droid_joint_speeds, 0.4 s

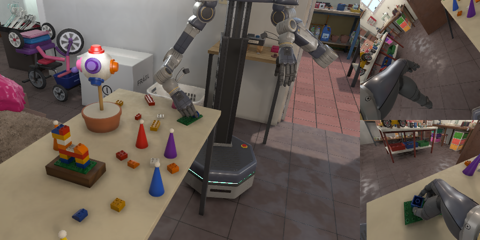R joints 74 32 -71 76 77 -71 -27, 462 -228 779, -21 52 -83, 93 38 0, 16, tips 15 23 124, 15 66 126, 6 43 73, -10 40 66, -22 40 59. L joints 48 60 -76 125 36 -100 57, 431 147 975, -1 0 -100, -100 0 1, 96, tips 15 12 123, 21 -106 124, 4 -106 125, -13 -107 122, -28 -104 102. Torso joints 574. Base. Camera 1682 -276 1422, -87 -1 -49, -5 100 5

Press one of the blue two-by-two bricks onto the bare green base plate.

[0.00, 0.01, 0.01, 0.02, 0.00, -0.02, 0.02, 0.99, 0.002, 0.016, -0.003, 0.003, -0.011, -0.002, 0.000, 0.000, -0.006, 0.000, 0.000, -0.008, 0.003, 0.003, -0.006, 0.00, 0.00, 0.00, 0.00, 0.00, 0.00, 0.00, 0.00, 0.000, 0.000, 0.000, 0.000, 0.000, 0.000, 0.000, 0.000, 0.000, 0.000, 0.000, 0.000, 0.000, 0.000, 0.000, 0.000, 0.000, 0.000, 0.000]
